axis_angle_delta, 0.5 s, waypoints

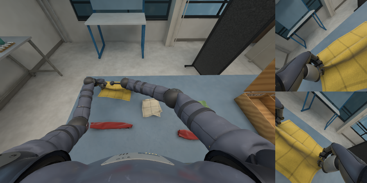R 622 87 66, 0 0 -100, 100 -4 0, 0, tips 17 44 122, 22 58 125, 4 58 125, -13 53 122, -28 55 109. L 657 316 35, 0 0 -100, -100 7 0, 0, tips 16 -45 121, 21 -59 124, 4 -58 124, -13 -56 122, -28 -57 109. Base. Head 0 54. Camera 123 0 715, 58 0 -81, 0 -100 0

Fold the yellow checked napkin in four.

right position: 0.0 -0.1 -0.1; thumb: 0.0 0.7 -0.3; index: -0.1 -0.7 -0.3; middle: 0.0 -0.2 -0.1; ring: 0.0 0.0 0.0; little: 0.0 0.0 0.0
left position: 0.1 0.0 1.4; rotation: 0.56 -0.82 0.16 0.1; gripper: 3.2; thumb: -0.1 2.4 0.4; index: 0.0 -1.4 0.1; middle: 0.0 -1.5 0.1; ring: 0.0 -1.7 0.0; little: 0.0 -1.7 0.0
base: 0.0 0.0 0.0
head: -0.1 0.0
